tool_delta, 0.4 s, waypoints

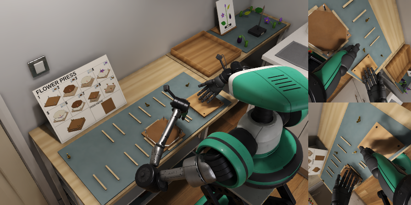R 225 1015 1063, -84 27 -47, 0 87 49, 30, tips 55 104 75, 27 143 97, 4 154 102, -17 142 101, -40 123 85. L 164 1014 1013, 59 27 76, 48 -87 -6, 30, tips 56 -104 74, 27 -143 97, 4 -153 102, -18 -145 97, -40 -123 85. Base. Camera 1173, 0 71 70, 100 0 0

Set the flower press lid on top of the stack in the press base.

R510551388499502501499t500500500i500499500r500503496l500500500 L494523605499498500499t500500500i500500500m500501500l500500500 B500500500
